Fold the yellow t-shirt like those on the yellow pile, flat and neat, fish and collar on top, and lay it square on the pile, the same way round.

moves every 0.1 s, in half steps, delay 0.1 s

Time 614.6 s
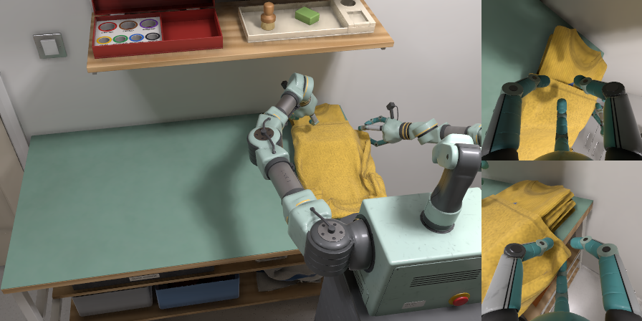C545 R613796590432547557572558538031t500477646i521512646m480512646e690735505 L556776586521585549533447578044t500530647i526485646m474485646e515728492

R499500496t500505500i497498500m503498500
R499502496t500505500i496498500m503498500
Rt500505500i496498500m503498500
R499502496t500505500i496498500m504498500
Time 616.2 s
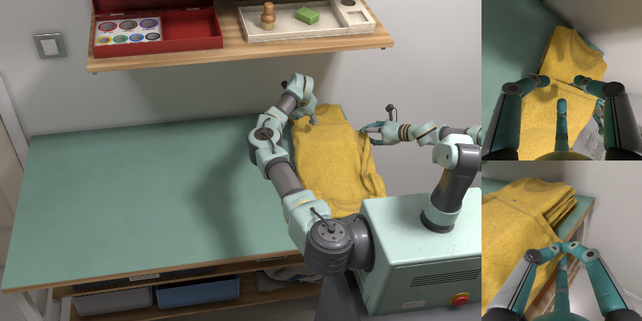C545 R613797589432547557572558538001t500494648i506504648m489507648e689736505 L556776586521585549533447578044t500530647i526485646m474485646e515728492

Rt500524486i476486480m527484481
Rt500530479i468481469m535479470
hold
Rm534479471
Ri469481470
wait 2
R502492498
R502486498498500502500
R506480499496502503500
R508478499497502505500
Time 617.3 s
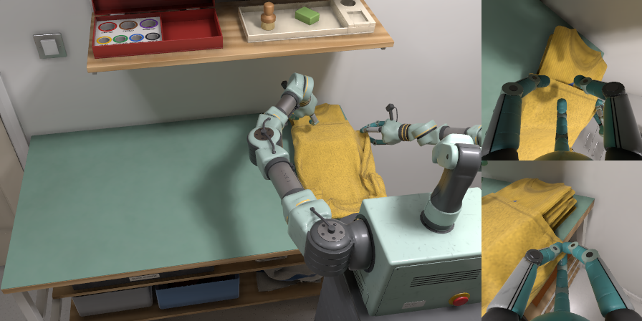C545 R613797589432547557572558538000t500495648i505504648m490507648e690735505 L556776586521585549533447578044t500530647i526485646m474485646e515728492

R510474500496502503500
R513474502497502505500
R515472503495504505500
R517476503493504505500
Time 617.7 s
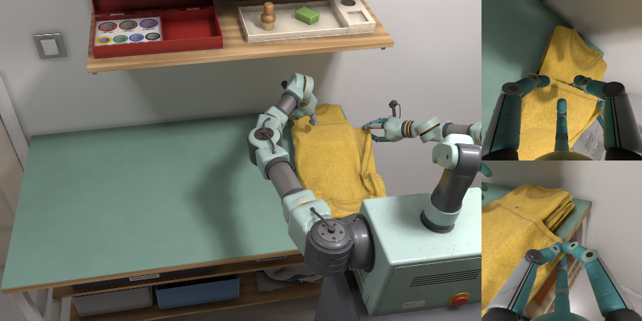C545 R615793590432546557571561536000t500495648i505504648m490507648e691732505 L556776586521585549533447578044t500530647i526485646m474485646e515728492

R519476505494504503500
R519478507494504503500
R521482506494506503500
R519482505494506503500
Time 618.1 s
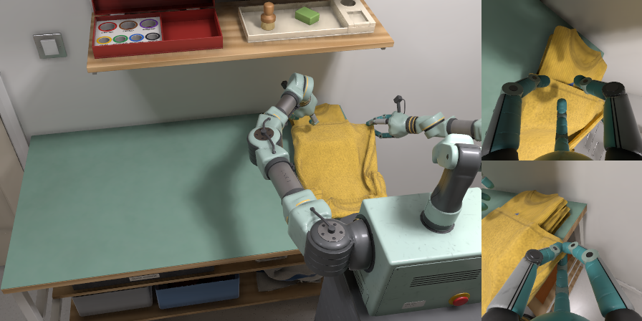C545 R618790591432547557570564531000t500495648i505504648m490507648e692729505 L556776586521585549533447578044t500530647i526485646m474485646e515728492

R517486503496506503500
R513488502
R506492501498502500500
hold
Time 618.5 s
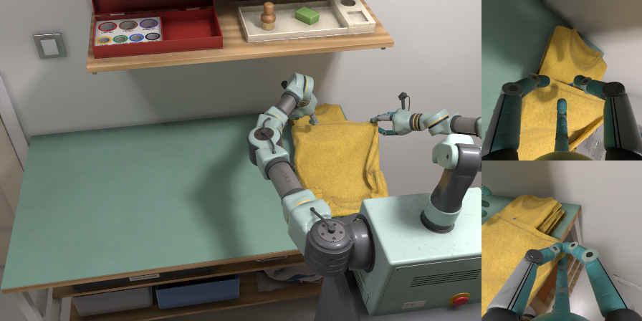C545 R621787592433547558570566528000t500495648i505504648m490507648e693727504 L556776586521585549533447578044t500530647i526485646m474485646e515728492

R500496498
hold
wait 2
R502498498
R506498499
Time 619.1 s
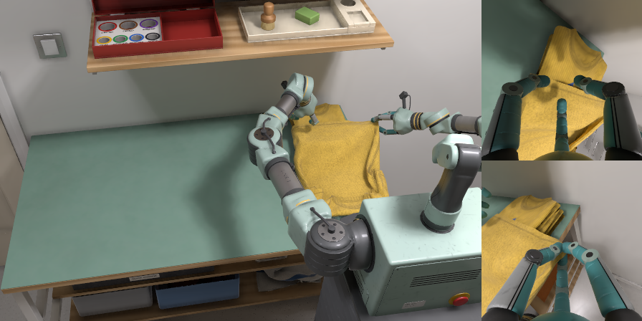C545 R622787593433547558570566527000t500495648i505504648m490507648e693726504 L556776586521585549533447578044t500530647i526485646m474485646e515728492

R510496500500502500500
R512496500
R514496499500502502500
R514496501
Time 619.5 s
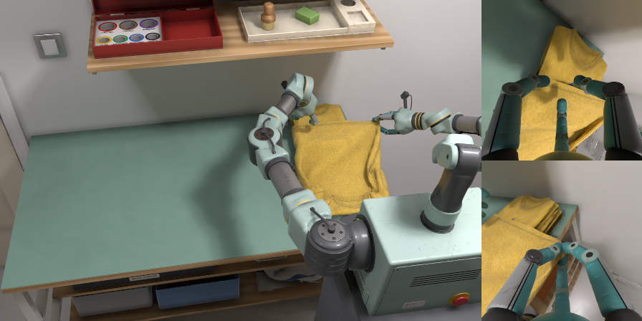C545 R623787593434547558570566526000t500495648i505504648m490507648e693726504 L556776586521585549533447578044t500530647i526485646m474485646e515728492

R518496501498502502500
R519496503
R521496502498502500500
R521496502
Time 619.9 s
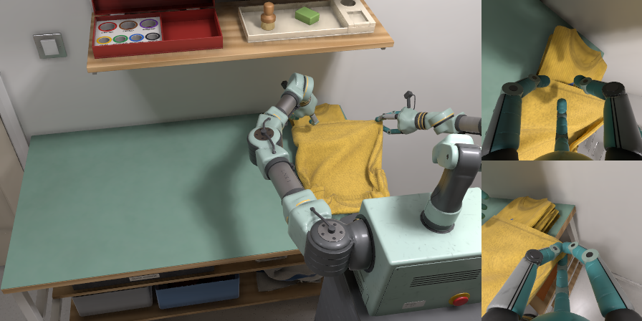C545 R626787594434547558570567525000t500495648i505504648m490507648e695726503 L556776586521585549533447578044t500530647i526485646m474485646e515728492

R521496502498502500500
R521496502
R519496503
R519494503500502500500
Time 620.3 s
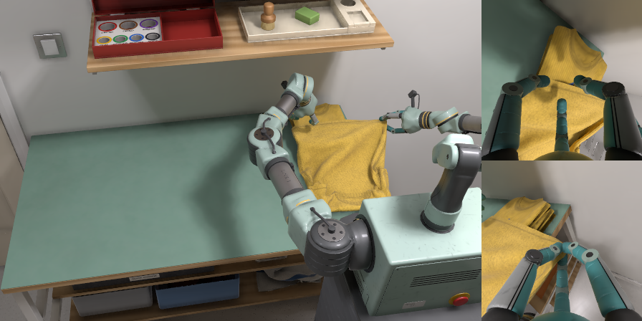C545 R630787594434547558570568524000t500495648i505504648m490507648e696726503 L556776586521585549533447578044t500530647i526485646m474485646e515728492

R519496503
R518496501498502502500
R516496501
R514496499498502500500
